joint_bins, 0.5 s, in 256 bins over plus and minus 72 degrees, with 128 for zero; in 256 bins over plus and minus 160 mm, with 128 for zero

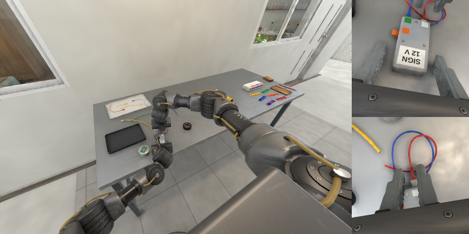R joints 77 24 -88 71 -74 -28 -28, 664 -242 42, 32 -11 -94, -32 -95 0, 18. L joints 42 -14 -83 65 24 -59 -132, 583 -201 17, 78 -27 -56, -33 -95 0, 67. Torso joints 791. Camera 124 -42 645, 66 -37 -65, -49 -87 0

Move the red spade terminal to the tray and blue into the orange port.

125 127 127 124 133 127 126 42 128 128 128 128 128 128 128 78 128
